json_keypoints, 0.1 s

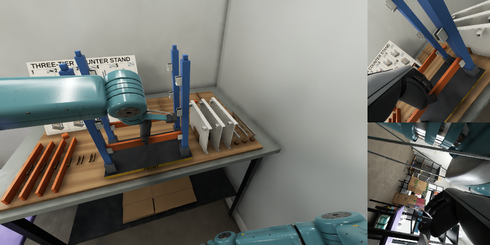R 292 35 683, 53 79 -29, -73 61 32, 31, tips 16 24 124, 21 69 126, 4 70 125. L 550 -2 951, -3 8 -100, -99 12 4, 4, tips 17 -37 124, 21 -57 124, 5 -55 122. Base. Head -16 38. Camera 192 -24 1279, 76 -22 -61, -27 -96 0
{"right": {"points": [228.7, -60.2, 718.6, 311.1, 19.6, 675.1, 273.7, 50.7, 691.5], "thumb": [15.7, 23.7, 124.0], "index": [21.1, 69.4, 125.5], "middle": [4.0, 70.5, 125.0]}, "left": {"points": [553.7, -11.8, 1070.2, 537.5, -0.7, 951.2, 561.5, -3.7, 950.2], "thumb": [17.4, -36.5, 123.5], "index": [21.4, -56.7, 123.5], "middle": [5.4, -54.9, 121.5]}, "base": [0.0, 0.0, 0.000], "head": [-0.278, 0.662]}

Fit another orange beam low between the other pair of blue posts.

{"right": {"points": [252.2, -69.4, 772.5, 323.6, 17.4, 724.1, 283.7, 42.5, 734.3], "thumb": [14.7, 23.7, 124.0], "index": [21.1, 68.4, 125.5], "middle": [4.0, 68.5, 125.0]}, "left": {"points": [553.7, -11.8, 1074.2, 536.4, -0.6, 955.3, 562.6, -3.8, 954.1], "thumb": [17.3, -35.5, 123.5], "index": [21.4, -58.7, 123.5], "middle": [5.4, -56.9, 121.5]}}
